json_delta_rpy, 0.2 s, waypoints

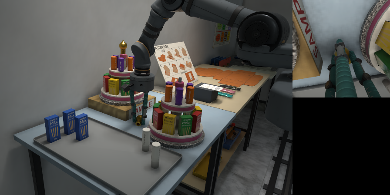R 627 -12 19, 0 0 -100, -84 -55 0, 36. Base. Camera 113 723 447, 52 -78 -34, -82 -57 4

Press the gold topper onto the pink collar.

{"arm": {"position": {"x": 0.0, "y": 0.0, "z": 11.0}, "rotation": {"roll": 0.0, "pitch": -0.1, "yaw": 0.0}, "grip": 0.20}, "base": {"forward": 0.0, "left": -0.1, "turn_left": 0.0}}
